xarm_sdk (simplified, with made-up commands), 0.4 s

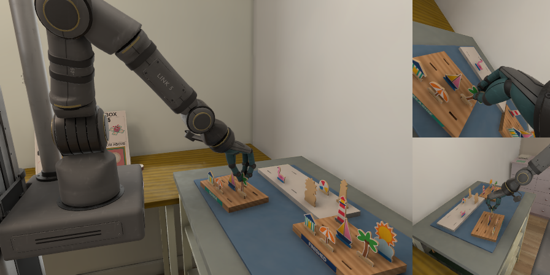R 427 -10 79, 11 0 -99, 95 31 10, 0, tips 12 33 104, 17 45 105, 4 44 105. Base. Camera 198 -697 396, 19 94 -28, 98 -21 -4
arm.set_servo_cartesian([427.3, -10.2, 78.9, 174.2, 1.7, 107.9])
arm.set_gripper_position(0)
arm.move_thumb(11.9, 33.3, 104.0)
arm.move_index(17.1, 44.8, 104.9)
arm.move_middle(3.8, 43.9, 104.9)
base.move(0.0, 0.0, 0.0)

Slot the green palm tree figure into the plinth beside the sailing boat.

arm.set_servo_cartesian([426.6, -10.1, 72.0, 174.2, 1.7, 107.8])
arm.set_gripper_position(1)
arm.move_thumb(11.8, 39.3, 102.0)
arm.move_index(17.5, 41.3, 104.3)
arm.move_middle(3.2, 41.4, 104.3)
base.move(-0.1, 0.0, 0.0)
